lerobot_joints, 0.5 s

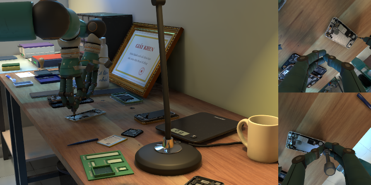R joints 109 51 -82 99 90 -87 -147, 504 -108 60, -1 -10 -99, -78 -62 7, 3, tips 0 -10 144, 12 8 146, -12 12 145. L joints 108 27 -70 46 -81 95 -95, 581 20 57, -28 -12 -95, -70 -65 29, 0, tips 0 4 145, 12 -4 146, -12 -5 146. Torso joints 384. Base. Camera 172 -1256 391, 43 87 -25, 90 -45 -2
{"right_j1.pos": 109.3, "right_j2.pos": 51.1, "right_j3.pos": -81.7, "right_j4.pos": 98.8, "right_j5.pos": 89.5, "right_j6.pos": -86.6, "right_j7.pos": -146.8, "right_grip.pos": 2, "right_thumb_x.pos": 0.0, "right_thumb_y.pos": -10.0, "right_thumb_z.pos": 144.4, "right_index_x.pos": 11.5, "right_index_y.pos": 8.1, "right_index_z.pos": 146.0, "right_middle_x.pos": -11.5, "right_middle_y.pos": 12.2, "right_middle_z.pos": 145.4, "left_j1.pos": 107.6, "left_j2.pos": 26.6, "left_j3.pos": -70.1, "left_j4.pos": 46.3, "left_j5.pos": -80.6, "left_j6.pos": 94.8, "left_j7.pos": -95.0, "left_grip.pos": 0, "left_thumb_x.pos": 0.0, "left_thumb_y.pos": 4.3, "left_thumb_z.pos": 144.6, "left_index_x.pos": 11.5, "left_index_y.pos": -3.9, "left_index_z.pos": 146.2, "left_middle_x.pos": -11.5, "left_middle_y.pos": -5.1, "left_middle_z.pos": 145.9, "t1.pos": 383.6, "forward.pos": 0.0, "left.pos": 0.0, "turn_left.pos": 0.0}

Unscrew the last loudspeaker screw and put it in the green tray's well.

{"right_j1.pos": 109.4, "right_j2.pos": 51.1, "right_j3.pos": -81.6, "right_j4.pos": 98.9, "right_j5.pos": 89.6, "right_j6.pos": -86.7, "right_j7.pos": -146.8, "right_grip.pos": 0, "right_thumb_x.pos": 0.0, "right_thumb_y.pos": 9.6, "right_thumb_z.pos": 133.7, "right_index_x.pos": 11.5, "right_index_y.pos": -1.6, "right_index_z.pos": 142.1, "right_middle_x.pos": -11.5, "right_middle_y.pos": -8.8, "right_middle_z.pos": 135.5, "left_j1.pos": 107.6, "left_j2.pos": 26.6, "left_j3.pos": -70.1, "left_j4.pos": 46.3, "left_j5.pos": -80.6, "left_j6.pos": 94.8, "left_j7.pos": -95.0, "left_grip.pos": 0, "left_thumb_x.pos": 0.0, "left_thumb_y.pos": 2.7, "left_thumb_z.pos": 144.0, "left_index_x.pos": 11.5, "left_index_y.pos": -2.6, "left_index_z.pos": 145.5, "left_middle_x.pos": -11.5, "left_middle_y.pos": -4.1, "left_middle_z.pos": 145.5, "t1.pos": 383.5, "forward.pos": 0.2, "left.pos": 0.0, "turn_left.pos": 0.0}
